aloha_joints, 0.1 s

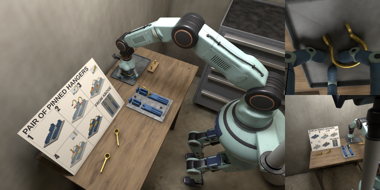R joints 19 52 66 3 53 120, 579 -206 3, 0 0 -100, -78 -63 0, 23, tips 0 -19 132, 16 10 133, -17 9 132. Torso joints 255. Base. Camera 343 540 861, 12 -59 -80, -98 -20 1
[0.327, 0.906, 1.159, 0.061, 0.932, 2.098, 0.16, 0.000, -0.019, 0.132, 0.016, 0.010, 0.133, -0.017, 0.009, 0.132, 0.255, 0.000, 0.000, 0.000]

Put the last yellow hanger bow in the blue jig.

[0.327, 0.906, 1.158, 0.061, 0.932, 2.098, 0.09, 0.000, -0.014, 0.132, 0.013, 0.007, 0.133, -0.013, 0.008, 0.132, 0.255, 0.000, 0.000, 0.000]
